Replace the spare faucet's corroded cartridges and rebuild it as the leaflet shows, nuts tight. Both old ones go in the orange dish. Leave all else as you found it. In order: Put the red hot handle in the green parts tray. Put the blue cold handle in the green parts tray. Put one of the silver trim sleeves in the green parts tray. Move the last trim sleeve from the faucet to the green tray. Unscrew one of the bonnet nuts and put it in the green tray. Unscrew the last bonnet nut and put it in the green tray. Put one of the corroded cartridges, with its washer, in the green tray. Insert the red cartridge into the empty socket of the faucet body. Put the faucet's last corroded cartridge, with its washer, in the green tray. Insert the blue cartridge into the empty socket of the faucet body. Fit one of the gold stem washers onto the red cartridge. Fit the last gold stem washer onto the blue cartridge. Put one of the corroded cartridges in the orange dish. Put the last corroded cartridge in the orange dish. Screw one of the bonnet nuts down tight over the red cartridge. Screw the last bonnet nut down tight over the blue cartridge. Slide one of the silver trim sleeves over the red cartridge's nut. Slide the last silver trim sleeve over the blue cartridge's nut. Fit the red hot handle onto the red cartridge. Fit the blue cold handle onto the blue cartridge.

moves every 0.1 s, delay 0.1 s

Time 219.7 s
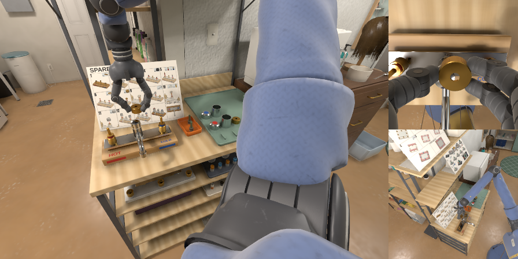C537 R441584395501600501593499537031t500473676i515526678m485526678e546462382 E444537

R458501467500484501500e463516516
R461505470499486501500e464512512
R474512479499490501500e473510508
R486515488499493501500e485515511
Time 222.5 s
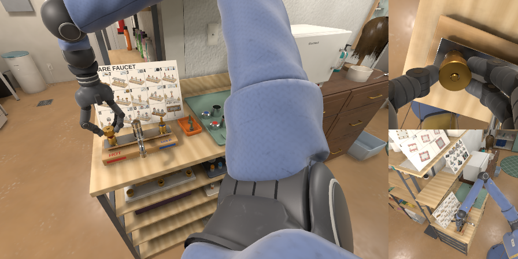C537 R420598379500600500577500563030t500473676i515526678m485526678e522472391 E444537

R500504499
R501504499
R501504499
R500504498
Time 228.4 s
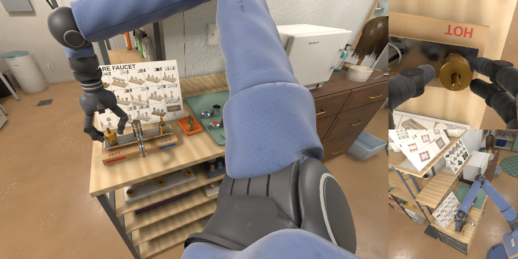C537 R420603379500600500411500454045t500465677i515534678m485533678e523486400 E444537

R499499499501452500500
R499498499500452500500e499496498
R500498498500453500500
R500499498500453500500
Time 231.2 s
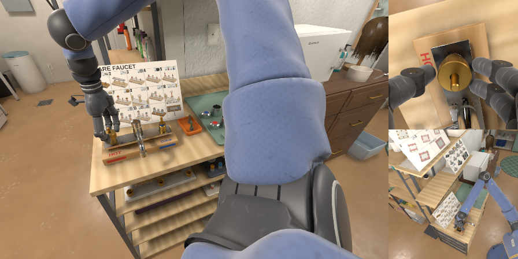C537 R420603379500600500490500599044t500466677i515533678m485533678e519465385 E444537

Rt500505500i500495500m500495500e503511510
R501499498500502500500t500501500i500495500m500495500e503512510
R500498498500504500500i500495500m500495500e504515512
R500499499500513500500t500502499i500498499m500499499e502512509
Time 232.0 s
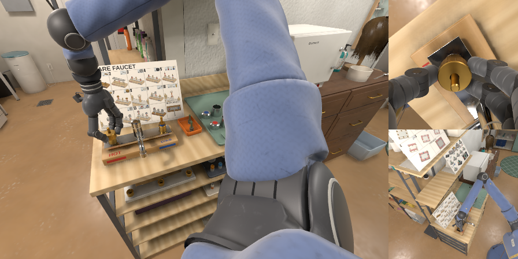C537 R420603378500600500526500597032t500472676i515527678m485525678e521472391 E444537

R499498499500549500500t500515496i500488497e501512508
R499498499500550500500
R499498500500549500500
R500498500500548500500e501511508
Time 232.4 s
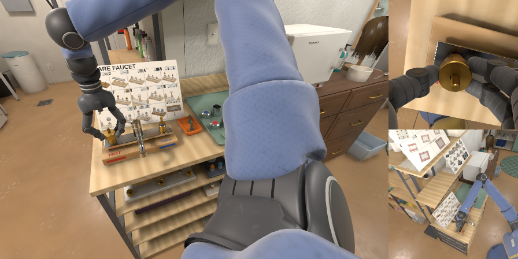C537 R420603378500600500589500547031t500473676i515526678m485525678e521476394 E444537

R500498500500548500500
R500499500500549500500
R500498500500549500500e501511507
R500498500500549500500
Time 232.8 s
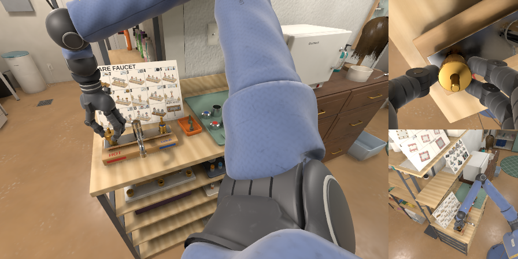C537 R419604379500600500597500476031t500473677i515526678m485525678e521480396 E444537

R501499500500549500500
R501498500500549500500e501511506
R501498500500549500500
R501499500500549500500
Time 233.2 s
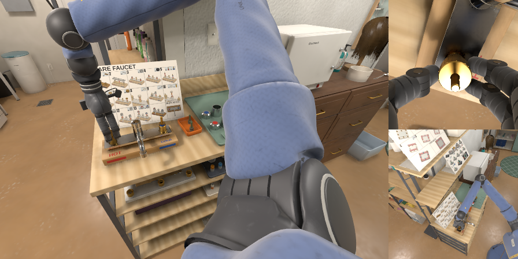C537 R419604379500600500556500417031t500473677i515527678m485525678e522483399 E444537

R501498500500549500500e501510506
R501498499500549500500
R501499499500548500500e502510506
R502498499500548500500
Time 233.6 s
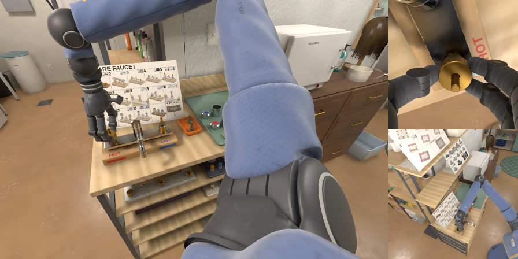C537 R420604379500600500486500401030t500473677i515527678m485525678e523487401 E444537

R502498499500549500500e502510505
R501499499500549500500
R501499498500549500500
R501498498500549500500e501509505
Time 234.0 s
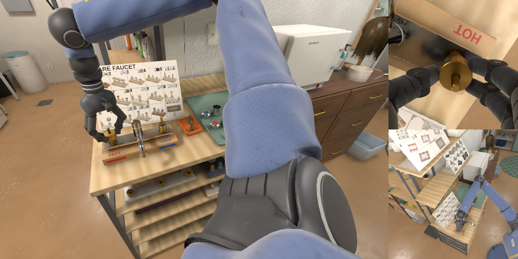C537 R420604380500600500424500436030t500473677i515527678m485526678e523490402 E444537

R501499498500548500500
R501499498499547500500
R501498498499546500500
R500499498500546500500e500494497
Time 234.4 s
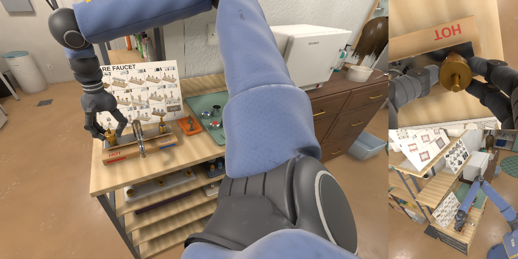C537 R420604379500600500400500493030t500473677i515527678m485526678e524492403 E444537

R500499498500546500500
R500498498500542500500
R500499499500525500500
hold
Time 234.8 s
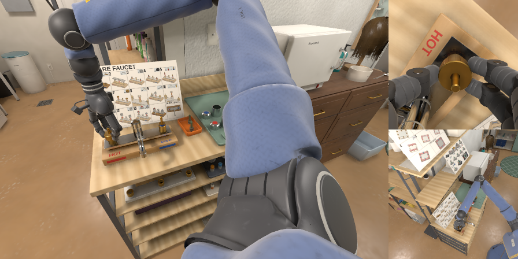C537 R420604379500600500420500560030t500473677i515527678m485525678e524490403 E444537

hold
R500498499500498500500t500513496i500489496m500491497
R500498499500496500500t500506499i500495499m500496499e500494496
R500498499500490500500t500499500i500501500m500501500e499487492
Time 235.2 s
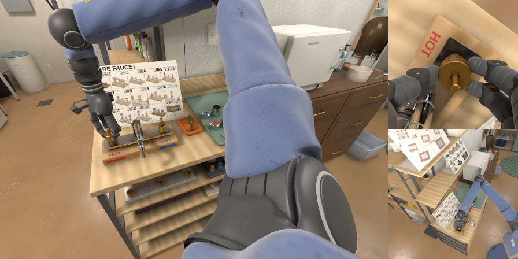C537 R420604379500600500421500561031t500473677i515527678m485525678e523490403 E444537

R500498499501482500500t500499500i500502500m500502500
R501499499501469500500t500498500i500503500m500503500
R501499499500458500500t500497500i500504500m500504500
R500498500500452500500t500494499i500506500m500507500e500496498
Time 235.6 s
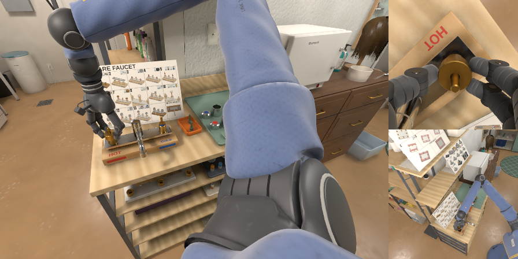C537 R421604379500600500405500531036t500470677i515530678m485528678e523485400 E444537

R499498500500452500500i500504500
R500499499500453500500t500497500
R500498499501453500500m500501500e500503502
R500498499501454500500
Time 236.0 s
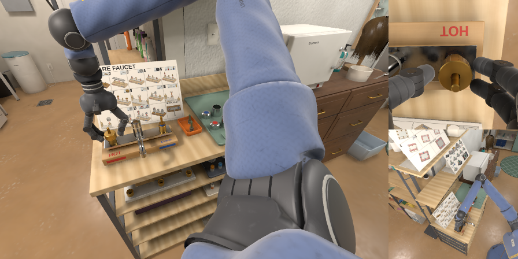C537 R420604379500600500408500461046t500465677i515534679m485534678e522482398 E444537

R499499499500454500500i500499500
R498498498500453500500e499496498
R499498498500453500500
R500499499500453500500
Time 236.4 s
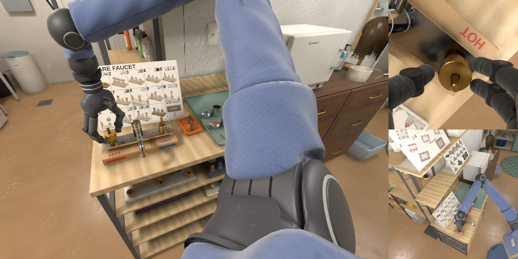C537 R420604379500600500455500411046t500465677i515533679m485534678e522481397 E444537

R500498499500453501500e499495496
R500498498501451501500
R499499498501451500500e497495496
R499498498501451500500
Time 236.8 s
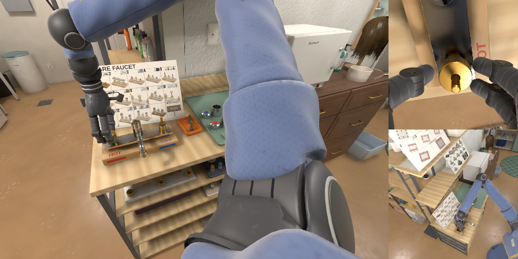C537 R420604379500600500516500401046t500465677i515533679m485534678e521477395 E444537

R500499498500451500500
R500498497500450500500e498493496
R500499497500451500500
R500498497500450500500
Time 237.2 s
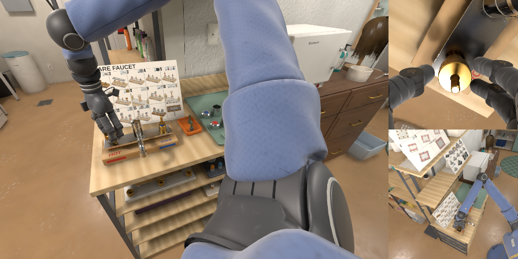C537 R419604379500600500578499438046t500465677i515533679m485534678e520474392 E444537

R501498498501450500500e499493495
R501498498501450501500
R501499498500451500500
R501498498500451500500
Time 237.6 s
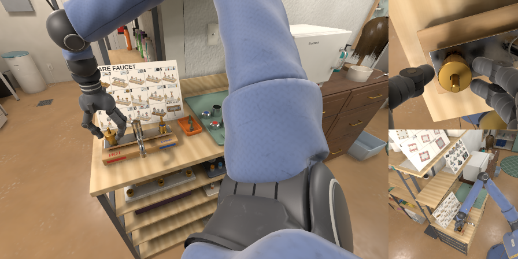C537 R420604379500600500598500517046t500465677i515533679m485534678e519470389 E444537

R500498498500451500500e499494495
R501499498500450500500
R501499498500450500500
R502498499500451500500
